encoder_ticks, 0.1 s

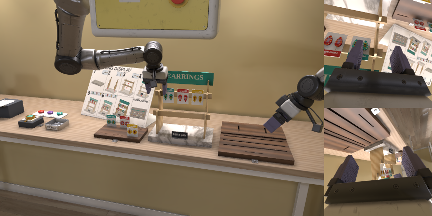R joints 48 84 -113 118 67 -6 -30, 240 -361 155, 26 51 -82, -89 45 0, 94. L joints 35 34 -75 124 23 -94 78, 370 100 210, 34 0 -94, 0 100 0, 59. Torso joints 697. Base. Camera -703 -172 508, 92 21 -32, 23 -97 0
2592,3007,760,3394,2815,1985,1708,94,2449,2430,1193,3454,2313,974,2940,59,697,0,0,2048

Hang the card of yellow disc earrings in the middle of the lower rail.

2592,3007,760,3393,2816,1985,1706,94,2400,2500,1180,3447,2275,1064,2926,61,697,0,0,2048
